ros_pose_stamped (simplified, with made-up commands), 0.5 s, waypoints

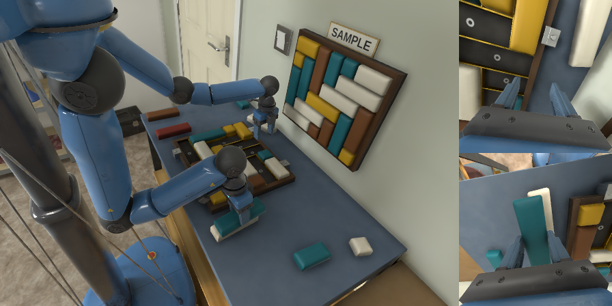R 356 -292 99, 16 -2 -99, -6 100 -3, 48. L 653 36 74, 5 1 -100, 99 10 5, 61. Base. Camera 99 -677 741, 36 66 -66, 89 -45 4
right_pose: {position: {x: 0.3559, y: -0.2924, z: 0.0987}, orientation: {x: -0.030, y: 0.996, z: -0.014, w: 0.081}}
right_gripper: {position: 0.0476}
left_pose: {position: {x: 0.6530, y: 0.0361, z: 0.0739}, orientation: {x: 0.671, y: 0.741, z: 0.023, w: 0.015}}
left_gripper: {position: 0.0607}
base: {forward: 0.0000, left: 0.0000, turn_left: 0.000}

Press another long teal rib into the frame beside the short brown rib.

right_pose: {position: {x: 0.3874, y: -0.1403, z: 0.0981}, orientation: {x: -0.014, y: 0.996, z: 0.025, w: 0.080}}
right_gripper: {position: 0.0377}
left_pose: {position: {x: 0.7092, y: 0.1585, z: 0.0718}, orientation: {x: 0.628, y: 0.776, z: 0.052, w: 0.036}}
base: {forward: 0.0001, left: -0.0001, turn_left: 0.000}
